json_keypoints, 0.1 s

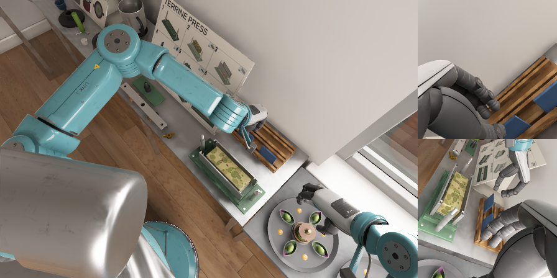R 482 -244 203, 0 0 -100, 35 94 0, 55, tips 15 12 124, 24 81 125, 6 82 125. L 576 23 137, 2 0 -100, -100 1 -2, 16, tips 15 -31 124, 24 -62 125, 6 -62 125. Base. Camera 233 -136 788, 31 31 -90, 73 -68 2
{"right": {"points": [481.9, -243.5, 322.7, 468.8, -278.6, 202.8, 494.7, -208.5, 202.7], "thumb": [14.7, 11.7, 124.2], "index": [23.6, 81.4, 125.5], "middle": [6.2, 81.6, 125.4]}, "left": {"points": [573.4, 23.4, 257.1, 557.6, 23.4, 136.7, 594.0, 23.1, 137.5], "thumb": [15.0, -30.8, 124.2], "index": [23.9, -62.0, 125.2], "middle": [6.4, -62.4, 125.2]}, "base": [0.0, 0.0, 0.000]}

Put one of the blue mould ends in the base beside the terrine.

{"right": {"points": [481.8, -243.6, 322.9, 468.7, -278.9, 203.0, 494.7, -208.2, 202.9], "thumb": [14.8, 11.4, 124.3], "index": [23.5, 81.9, 125.3], "middle": [6.2, 81.8, 125.4]}, "left": {"points": [593.5, 28.3, 233.1, 576.0, 28.8, 113.0, 611.9, 28.7, 113.2], "thumb": [14.8, -30.8, 124.3], "index": [23.1, -61.7, 125.2], "middle": [6.4, -62.3, 125.3]}, "base": [-0.2, 0.1, 0.000]}
